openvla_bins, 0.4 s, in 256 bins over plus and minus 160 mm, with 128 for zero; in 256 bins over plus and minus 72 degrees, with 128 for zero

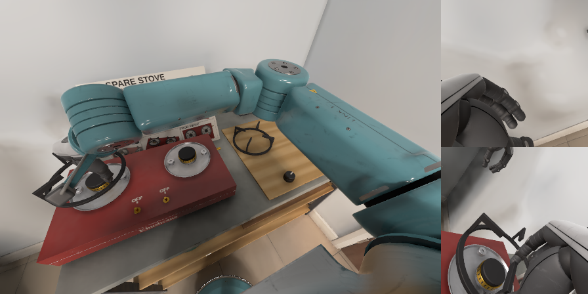R -283 56 334, -20 62 76, -91 -40 9, 29, tips 16 16 124, 16 75 125, 6 45 63. L -651 100 278, 0 69 72, 65 55 -53, 22, tips 15 -28 124, 23 -65 125, 7 -65 125. Base. Head -23 46. Camera 1276, 0 -70 -72

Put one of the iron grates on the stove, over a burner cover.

129 137 138 129 128 129 36 128 128 128 128 128 128 128 128 128 128 128 128 128 128 128 60 128 128 128 128 128 128 128 128 128 128 128 128 128 128
